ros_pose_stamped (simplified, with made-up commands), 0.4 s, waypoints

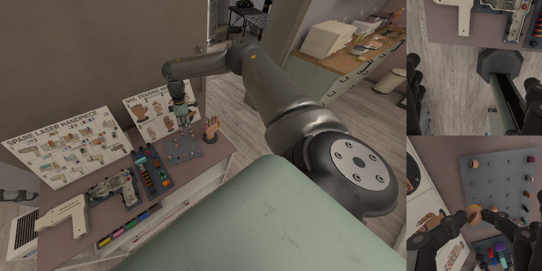R 618 -247 161, -3 1 -100, -96 27 3, 15, tips 0 -17 144, 23 83 143, 0 15 146, -23 81 144. L 427 341 390, 0 0 -100, 0 -100 0, 126, tips 0 76 145, 23 -74 147, 0 -74 147, -23 -74 147. Base. Head -35 53. Camera 117 -40 746, 49 -34 -80, -57 -82 0
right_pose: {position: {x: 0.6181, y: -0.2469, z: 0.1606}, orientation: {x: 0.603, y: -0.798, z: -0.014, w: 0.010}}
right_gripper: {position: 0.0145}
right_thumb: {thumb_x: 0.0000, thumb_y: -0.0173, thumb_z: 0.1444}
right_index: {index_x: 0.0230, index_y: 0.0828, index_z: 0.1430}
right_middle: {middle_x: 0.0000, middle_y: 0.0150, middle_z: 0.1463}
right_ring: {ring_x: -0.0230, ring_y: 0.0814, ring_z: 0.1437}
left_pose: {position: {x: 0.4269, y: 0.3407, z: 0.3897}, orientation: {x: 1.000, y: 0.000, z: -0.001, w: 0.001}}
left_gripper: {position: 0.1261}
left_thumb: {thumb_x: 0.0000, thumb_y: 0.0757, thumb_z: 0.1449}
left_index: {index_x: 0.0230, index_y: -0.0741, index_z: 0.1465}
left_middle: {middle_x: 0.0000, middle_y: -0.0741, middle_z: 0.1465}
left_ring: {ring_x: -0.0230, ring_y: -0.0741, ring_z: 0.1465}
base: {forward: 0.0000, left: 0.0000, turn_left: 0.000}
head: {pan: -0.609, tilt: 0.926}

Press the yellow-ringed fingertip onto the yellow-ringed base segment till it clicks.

right_pose: {position: {x: 0.5881, y: -0.3191, z: 0.2171}, orientation: {x: 0.287, y: -0.958, z: -0.021, w: 0.005}}
right_gripper: {position: 0.0000}
right_thumb: {thumb_x: 0.0000, thumb_y: -0.0099, thumb_z: 0.1419}
right_index: {index_x: 0.0230, index_y: 0.0799, index_z: 0.1445}
right_middle: {middle_x: 0.0000, middle_y: 0.0037, middle_z: 0.1421}
right_ring: {ring_x: -0.0230, ring_y: 0.0802, ring_z: 0.1443}
left_pose: {position: {x: 0.4266, y: 0.3384, z: 0.3906}, orientation: {x: 1.000, y: 0.000, z: 0.000, w: 0.000}}
base: {forward: 0.0000, left: -0.0002, turn_left: 0.000}
